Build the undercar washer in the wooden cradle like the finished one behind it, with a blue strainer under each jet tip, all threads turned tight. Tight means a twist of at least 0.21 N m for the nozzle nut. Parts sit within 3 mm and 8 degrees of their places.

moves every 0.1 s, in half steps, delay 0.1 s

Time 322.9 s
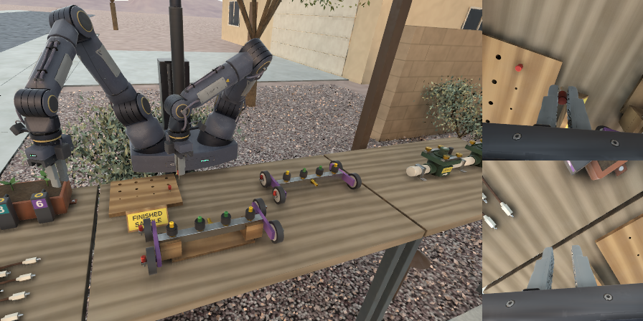C528 R376614413500600500512500599022e370512480 L455624451499600500558500419011e513528492

L597482460500508500500
L601484459500508498500
L600488461500506498500
L601492459498506500500
L599496458498508500500
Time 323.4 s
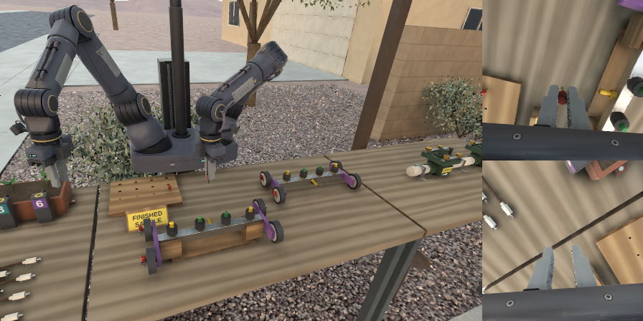C528 R376614413500600500512500599022e370512480 L482620440500600500552500415011e526530498

L601498457500508498500
L601500457500508498500
L599504458500508500500
L599508458500508500500e532548483
L595514458498508498500e529552480
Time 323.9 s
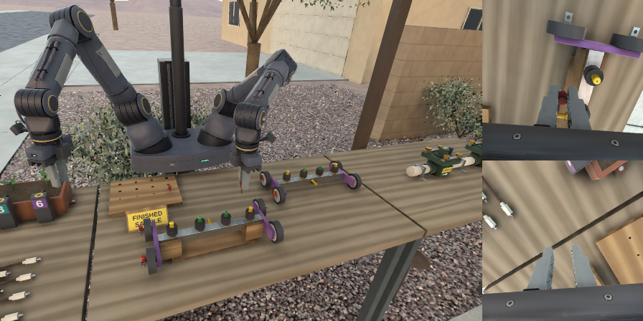C528 R376614413500600500512500599022e370512480 L510620428499600501545501411011e535536498

L593520456498508498500
L587528457500508500500
L577536461500506500500
L556540468498506498500
L535540477
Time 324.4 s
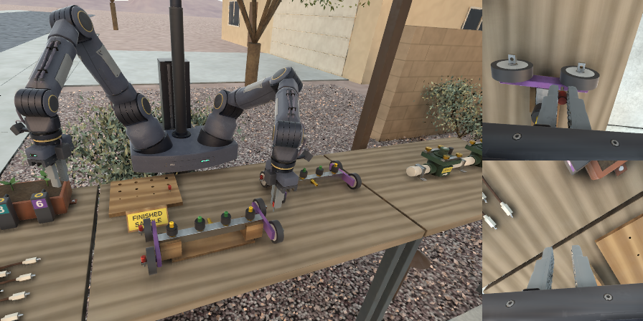C528 R376614413500600500512500599022e370512480 L534628416499600501539501408011e540550492

L516530486
L505518493
L500506500
L500500502
hold
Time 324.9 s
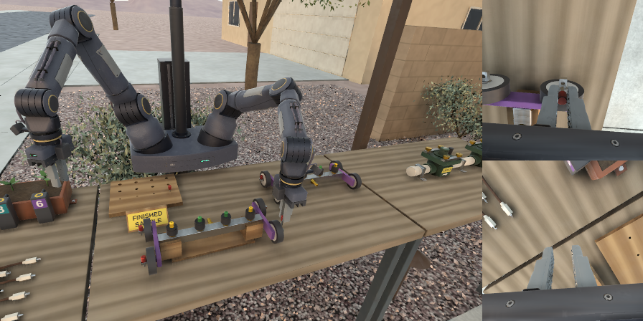C528 R376614413500600500512500599022e370512480 L539635412500600500537500407011e540556489

hold
hold
L498502502
L500506502
L500508500500502500500
L500508500
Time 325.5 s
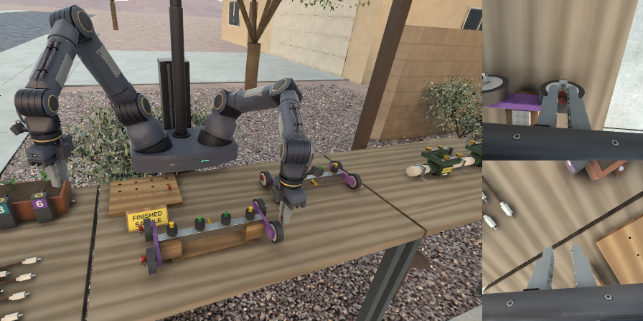C528 R376614413500600500512500599022e370512480 L539637412500600500537500407011e540557488

L500508502
L500508502
L500508502
L500508502
L501508504
